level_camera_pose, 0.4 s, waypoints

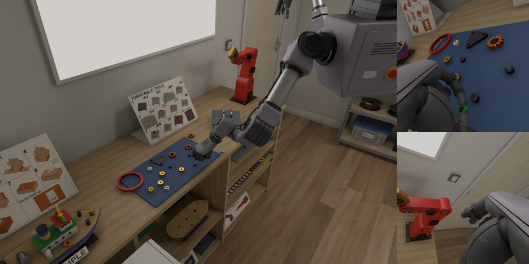R 462 247 1570, 0 100 0, -18 0 98, 96, tips 15 -12 123, 26 105 124, 5 106 125, -16 106 122, -40 102 103. L 19 844 1037, 0 100 0, 96 0 27, 3, tips 15 -33 108, 22 -57 110, 5 -43 68, -11 -41 60, -27 -38 54. Base. Camera 891, 0 54 84, 100 0 0
R615562642500600500482500598096t500500500i500500500m500500500r500500500l500500500 L505711509500600500596500527003t500500500i500500500m500500500r500500500l500500500 B500500500

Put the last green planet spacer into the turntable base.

L513703534500600502598500478000t501494497i499506497m500499496r500499497l500499497
